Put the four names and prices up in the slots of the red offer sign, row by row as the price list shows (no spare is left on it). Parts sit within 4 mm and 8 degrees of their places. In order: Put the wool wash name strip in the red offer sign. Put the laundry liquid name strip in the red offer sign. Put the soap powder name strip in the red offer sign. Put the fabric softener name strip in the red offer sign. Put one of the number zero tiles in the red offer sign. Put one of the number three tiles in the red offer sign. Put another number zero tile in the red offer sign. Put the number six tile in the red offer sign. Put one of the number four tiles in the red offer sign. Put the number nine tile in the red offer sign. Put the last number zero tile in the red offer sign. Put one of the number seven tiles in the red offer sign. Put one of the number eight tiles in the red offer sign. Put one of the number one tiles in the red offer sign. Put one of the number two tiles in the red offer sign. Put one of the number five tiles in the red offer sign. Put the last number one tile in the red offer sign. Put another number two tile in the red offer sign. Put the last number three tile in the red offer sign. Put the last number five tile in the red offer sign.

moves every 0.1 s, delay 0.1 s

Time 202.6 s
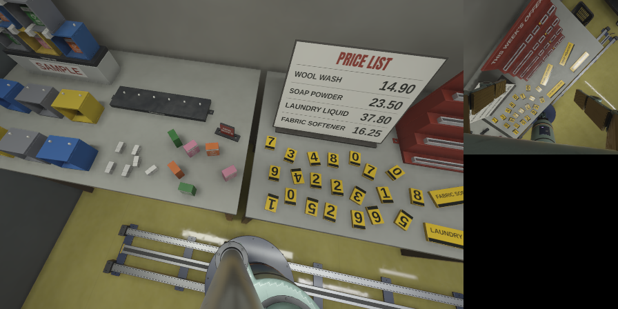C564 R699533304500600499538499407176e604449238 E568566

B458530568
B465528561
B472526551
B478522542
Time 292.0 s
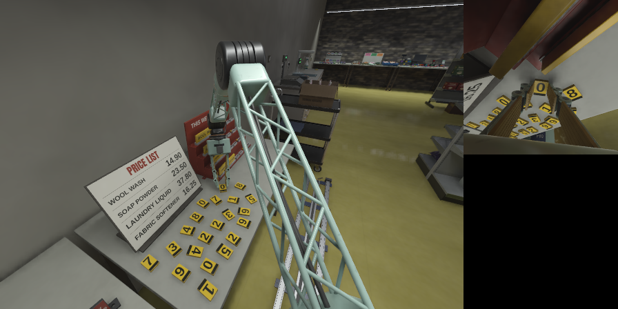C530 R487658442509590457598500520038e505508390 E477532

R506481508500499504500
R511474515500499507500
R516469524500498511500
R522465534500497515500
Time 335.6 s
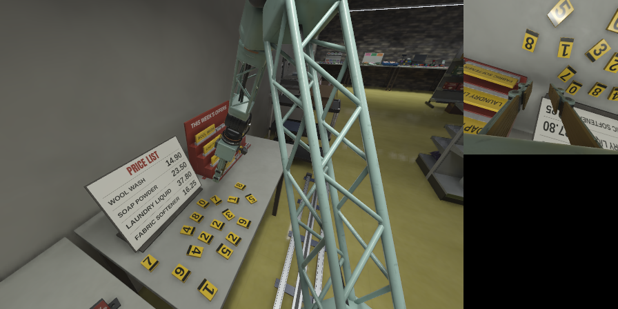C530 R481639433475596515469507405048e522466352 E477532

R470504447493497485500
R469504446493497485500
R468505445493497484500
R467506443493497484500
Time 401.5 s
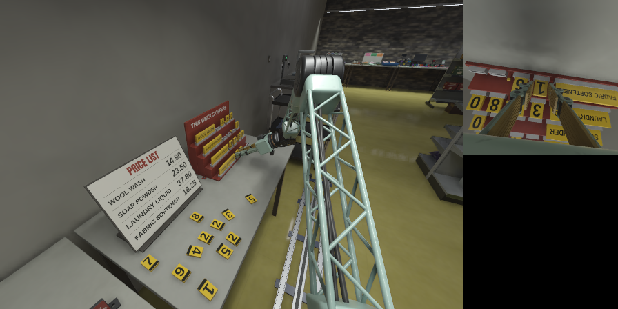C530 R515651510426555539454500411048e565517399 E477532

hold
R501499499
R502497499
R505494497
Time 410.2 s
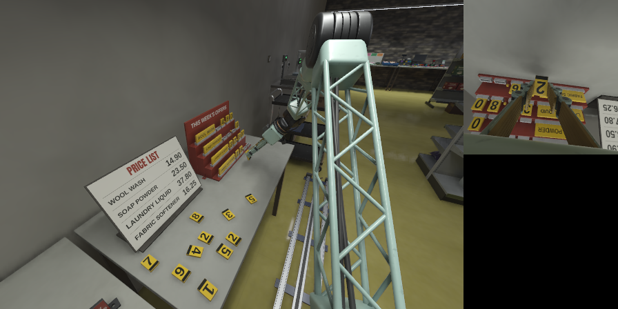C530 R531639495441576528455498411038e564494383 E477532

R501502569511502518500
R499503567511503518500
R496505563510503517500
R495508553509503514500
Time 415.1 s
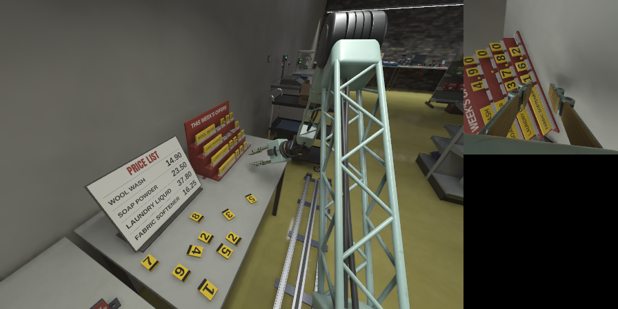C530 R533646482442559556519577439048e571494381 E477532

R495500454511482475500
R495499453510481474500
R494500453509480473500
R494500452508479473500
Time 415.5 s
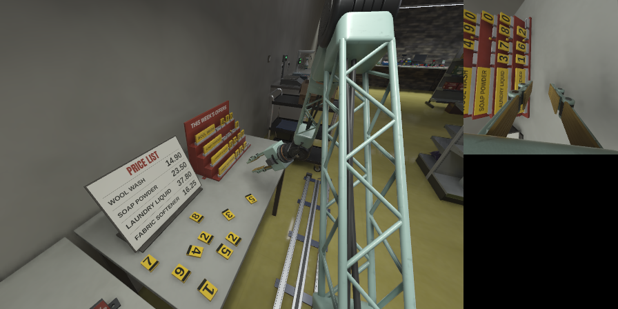C530 R531645462451568555558572462048e564481371 E477532

R494500452507477474500
R494500451506475474500
R494500451505474473500
R495500451504473473500
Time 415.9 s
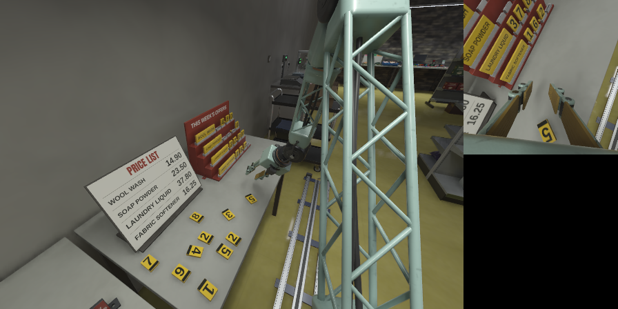C530 R529645442462578550588547494048e557471359 E477532

R495501451503472475500
R495503454502472477500
R495505459501474479500
R495506468499479483500
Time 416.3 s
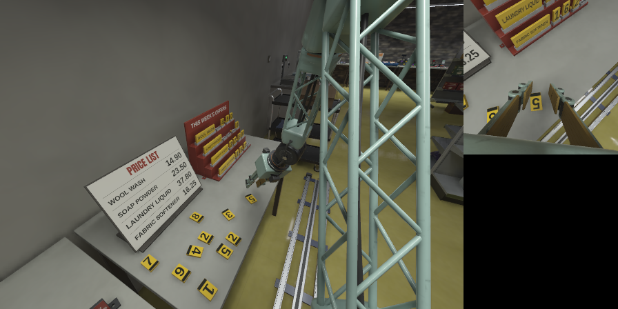C530 R528645423473586543594514532048e549462348 E477532

R497508477499484488500
R498510486499490494500
R499510493499495497500
R499507498
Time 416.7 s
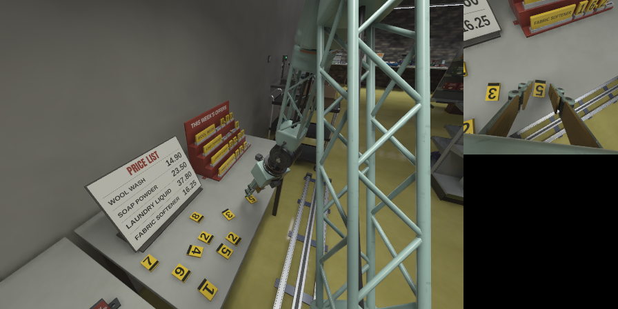C530 R527648414478589539587500550048e545460345 E477532

R499504500
hold
R500501500
hold
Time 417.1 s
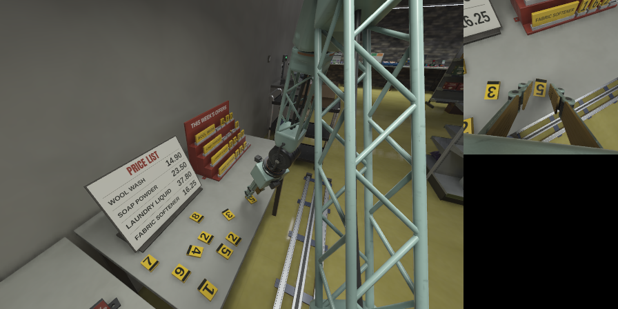C530 R526650414478590538586500550048e544461346 E477532

hold
R500503500
R500507500500501500500
R500512500
R500515499500501500500
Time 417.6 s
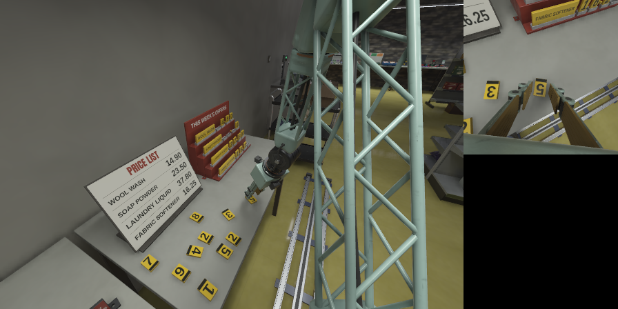C530 R527651414478590538587500550048e544462348 E477532

R500515499
R500514499
R501509500
R500504500
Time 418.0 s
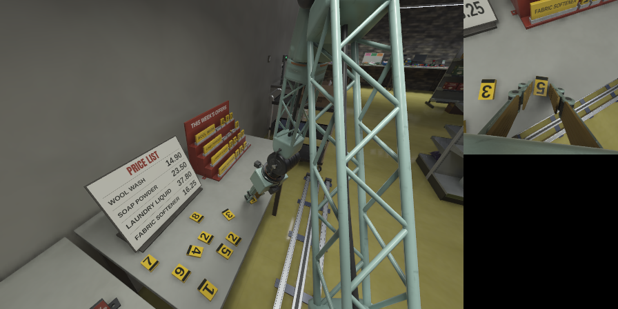C530 R527657414478590538587500549048e544466354 E477532

R500501500
hold
hold
R500500500500500500489
hold
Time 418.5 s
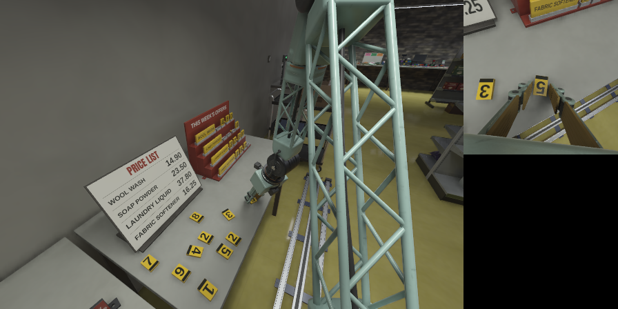C530 R527658414479590538587500549048e544467355 E477532

hold
hold
R500500500500500500497
hold
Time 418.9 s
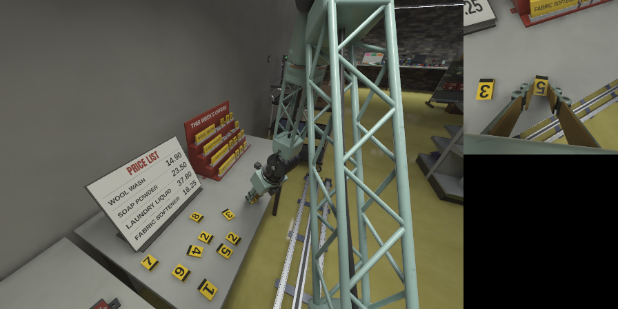C530 R527658414479590538587500549038e544467355 E477532

hold
R500498500500500500496
R500494500500501501508
R502490503500503502500
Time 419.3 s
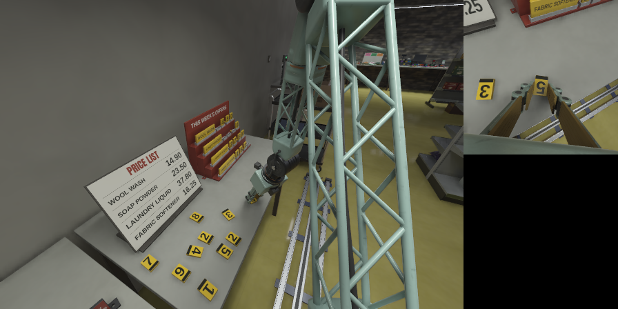C530 R527658414479590538587500549037e544467355 E477532

R505486507500506504500
R510484514500511508500
R514483522501516513500
R519486532501522518500
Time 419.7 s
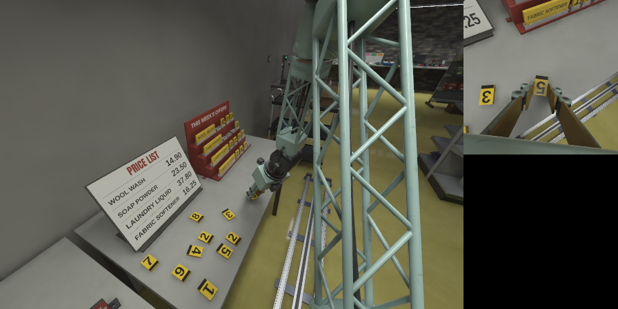C530 R529653417477589540591505541038e547464351 E477532

R522488539500526522500
R522490543499527525500
R520492544499526526500
R517493544498524525500
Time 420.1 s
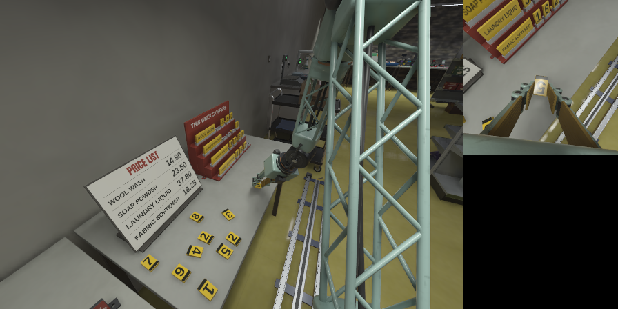C530 R537648432467581548594533508038e558467354 E477532

R516493545497522526500
R514493546496521526500
R512494546495519526500
R509495546494518525500
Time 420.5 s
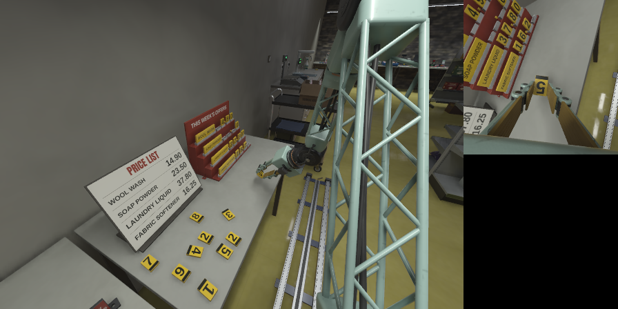C530 R543645450456571555574564477038e569475362 E477532

R508496546492516525500
R506496547491515525500
R505496548490514525500
R502496549489513524500
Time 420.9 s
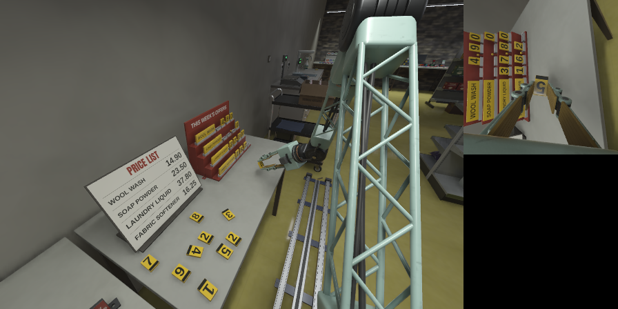C530 R547643469446562557540579453038e577485371 E477532

R501496550489512523500
R500497550488511522500
R498498551487511522500
R497497552486510522500
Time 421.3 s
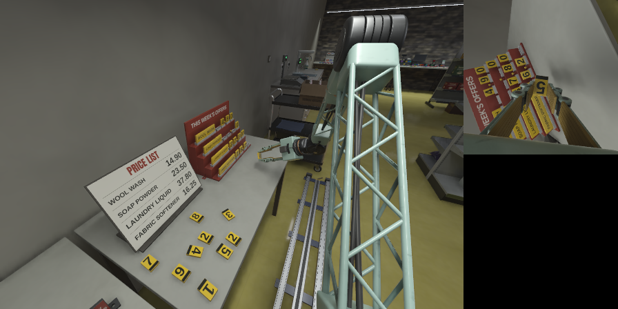C530 R548642489436554555506575434038e582497381 E477532

R494497554485510521500
R493498555484509519500
R491499555484508518500
R490498554483508517500
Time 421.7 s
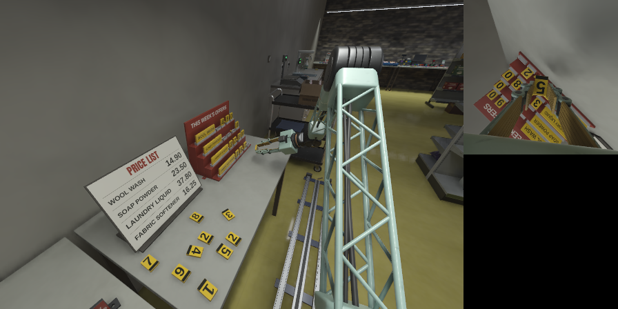C530 R547641510428548550479554418038e584513392 E477532

R488498554484508516500
R486498554484508514500
R485500553485508513500
R485501547487508511500
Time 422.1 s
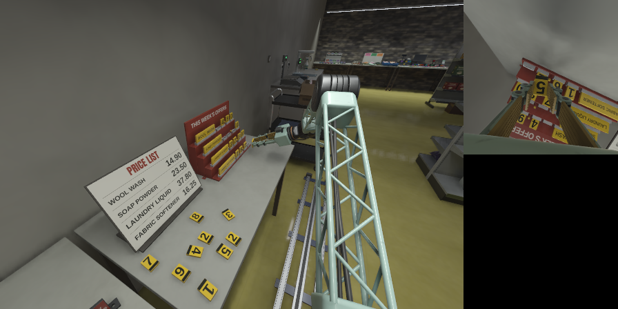C530 R543641532422546543464523410038e583533404 E477532

R486502540490507509500
R489504531494506507500
R492507523496505505500
R494508513
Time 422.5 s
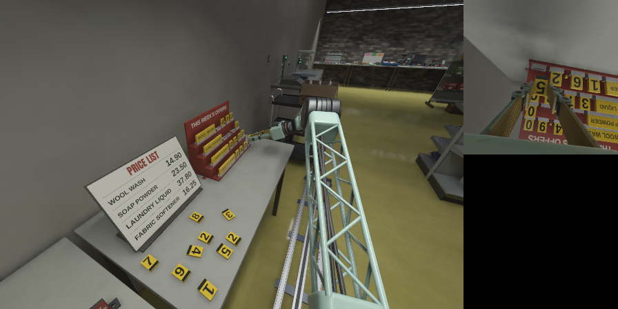C530 R538642548420545539456502410038e580552412 E477532

R496507506500502502500
R498505502
R499504501
hold
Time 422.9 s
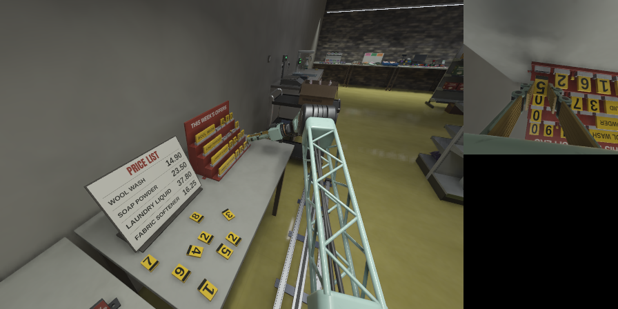C530 R537645552420543541454499411038e580557413 E477532

hold
hold
R499501500
R499502500
R500505500
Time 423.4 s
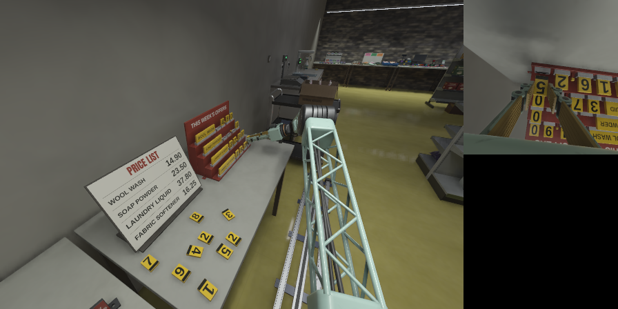C530 R537645552420543541454499411038e580558414 E477532

R500507500
R500508501
R499509501
R500509500
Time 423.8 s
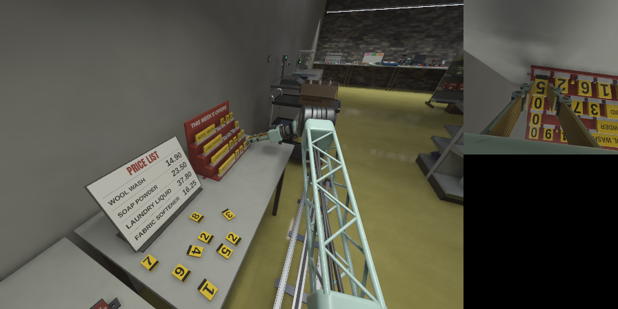C530 R537648552420543541454499411038e580560414 E477532

R500510500
R500507500
R500504500501500499500
hold
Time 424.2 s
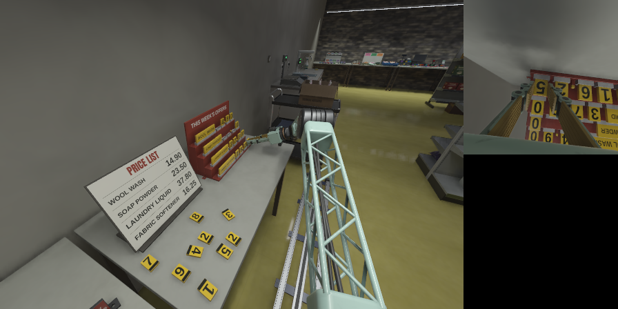C530 R537651552420543541454499411038e580562415 E477532

hold
R500502500499500500510
hold
hold
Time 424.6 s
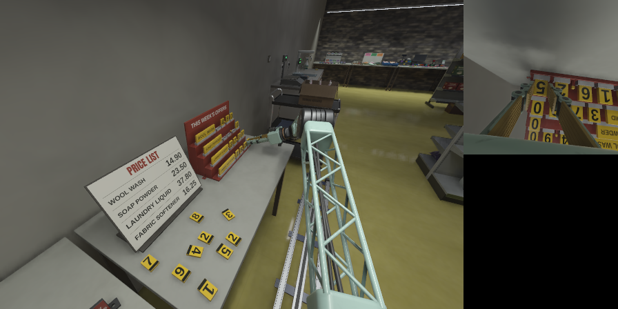C530 R537652552420543541454499411038e580562415 E477532

hold
hold
R502498500
R504496498
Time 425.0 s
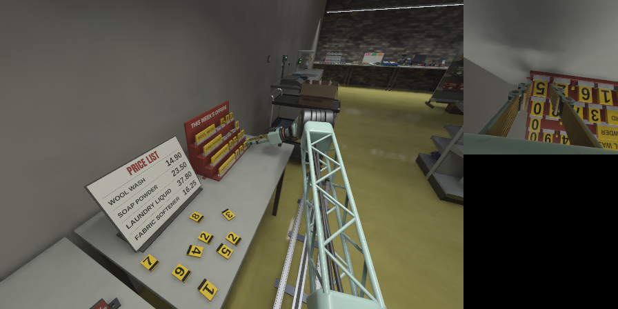C530 R537652552420543541454499411048e580562415 E477532

R508492495500500499500
R511488491500500498500
R513480485500499496500
R512474479499497493500
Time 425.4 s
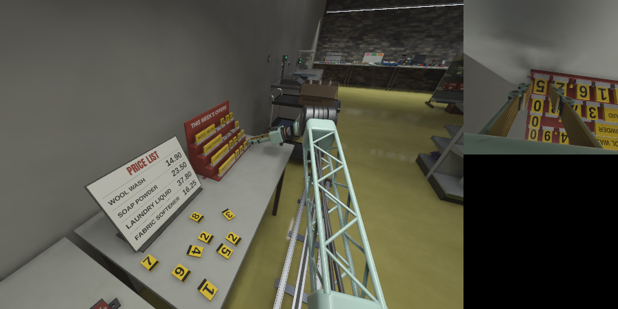C530 R540649550421544542453500411048e581557413 E477532

R509467472498495488500
R505463467497493484500
R501459462497492481500
R500459461496492479500
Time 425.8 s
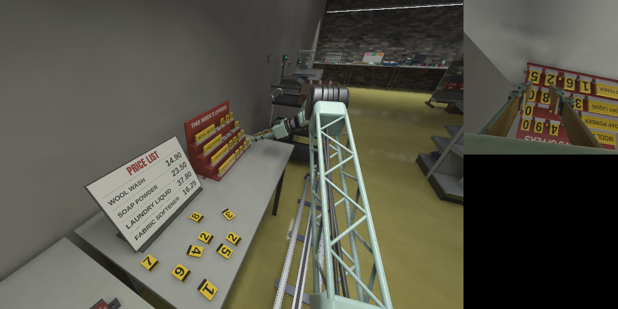C530 R543637539425554538458506409048e580536406 E477532

R498457459495492478500
R498456458495491477500
R497456456495490476500
R497456455495490476500
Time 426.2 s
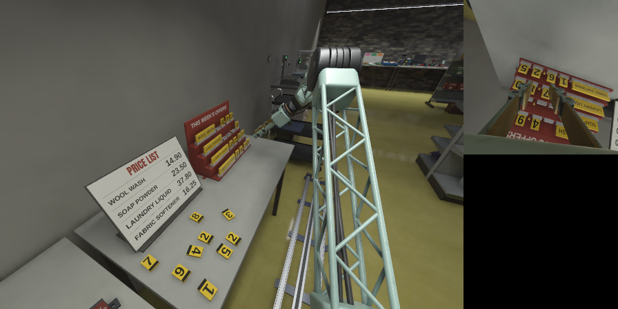C530 R543620523440574530469513406048e571508392 E477532

R496455455495491476500
R497455455495491476500
R497454454495491476500
R496454454495491475500
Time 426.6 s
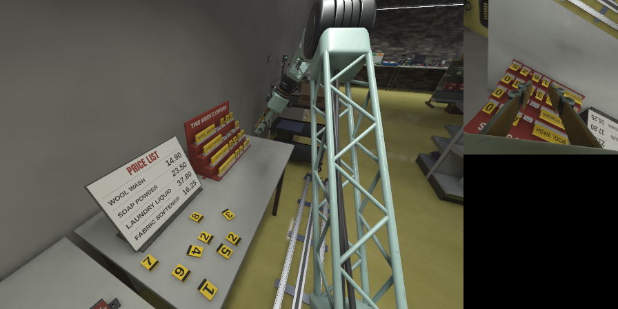C530 R542602504464591521485517403048e558485376 E477532

R496453452495491474500
R496453452495491474500
R497453451495491474500
R496454451495491474500
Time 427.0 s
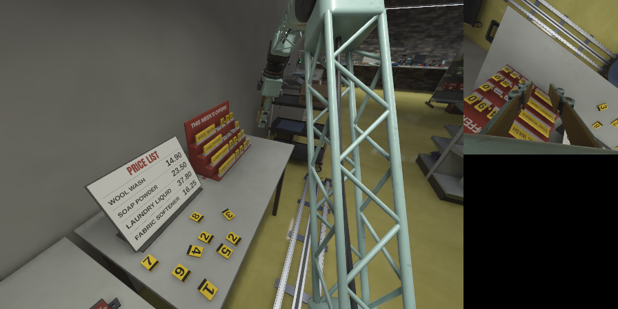C530 R541583485493599516502516401048e544469357 E477532

R496455451495492475500
R496457453495492475500
R497463459495493478500
R497470467495495482500
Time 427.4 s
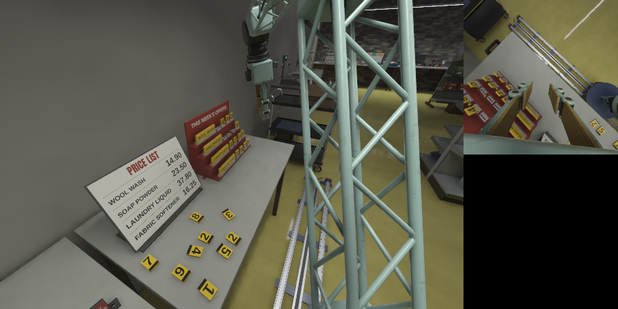C530 R539565465524596514519509402048e533457339 E477532

R499479478496497487500
R499487487497499492500
R500494494498500496500
R500498498498500498500
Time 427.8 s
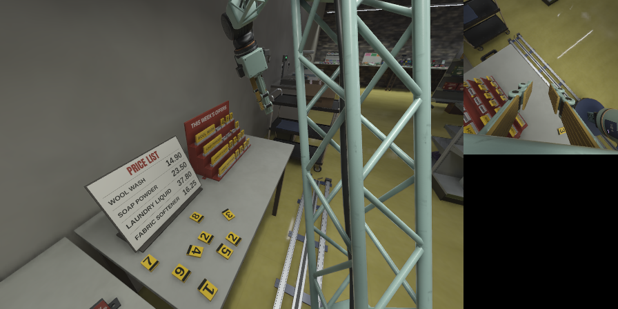C530 R538555454541590513526502403048e528453331 E477532

hold
hold
hold
B501499501
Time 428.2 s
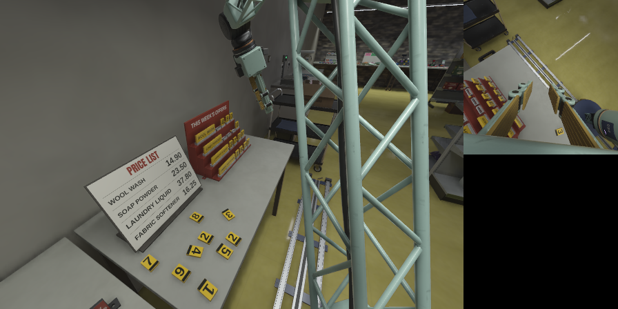C530 R538554453543590511526500403048e527454331 E477532

B502498504
B502497507
B503496510
B504495513
